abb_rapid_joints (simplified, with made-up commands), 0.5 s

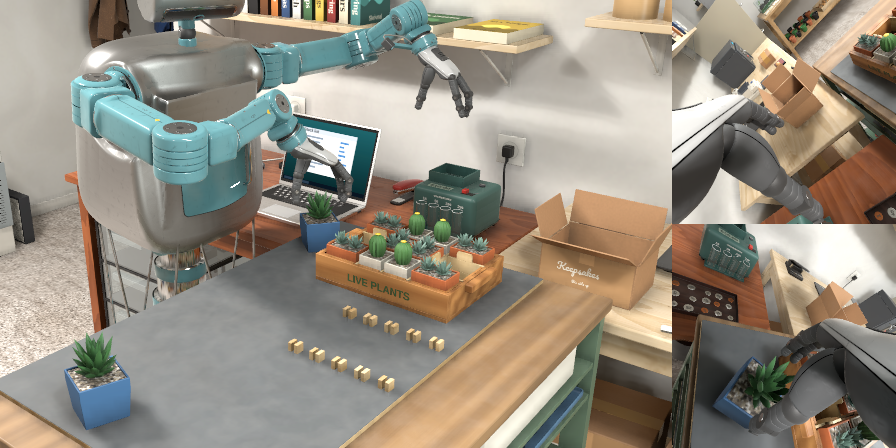R joints 91 17 -88 122 54 -72 58, 375 65 123, 0 0 -100, 63 78 0, 84, tips 15 -3 125, 21 96 126, 4 97 125. L joints 93 82 -60 114 80 -81 32, 468 400 264, 0 0 -100, -100 0 0, 96, tips 15 12 123, 21 -106 124, 4 -106 125. Torso joints 299. Base. Camera 1350 -1190 695, -55 75 -37, 80 60 1
T_ROB_R: MoveAbsJ [91.1,17.1,-88.1,121.7,54.3,-71.7,57.7], v10, fine, tool0;
T_ROB_R: g_MoveTo 84.1;
T_ROB_R: Set_thumb [15.3,-2.8,124.6];
T_ROB_R: Set_index [21.5,96.0,125.7];
T_ROB_R: Set_middle [3.8,96.6,125.0];
T_ROB_L: MoveAbsJ [92.6,81.6,-60.2,114.1,79.8,-81.5,31.5], v10, fine, tool0;
T_ROB_L: g_MoveTo 96.0;
T_ROB_L: Set_thumb [15.2,12.0,123.1];
T_ROB_L: Set_index [21.2,-105.7,124.2];
T_ROB_L: Set_middle [4.1,-106.2,125.3];
Set_torso [298.9];
Set_base [0.0,0.0,0.0];

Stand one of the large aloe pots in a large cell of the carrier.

T_ROB_R: MoveAbsJ [86.5,17.4,-93.0,120.4,46.9,-68.3,58.6], v100, fine, tool0;
T_ROB_R: g_MoveTo 84.0;
T_ROB_R: Set_thumb [15.4,-2.7,124.7];
T_ROB_R: Set_index [21.4,96.2,125.7];
T_ROB_R: Set_middle [3.8,96.9,125.0];
T_ROB_L: MoveAbsJ [92.6,81.6,-60.3,114.1,79.7,-81.4,31.6], v10, fine, tool0;
Set_base [0.0,-0.1,0.0];
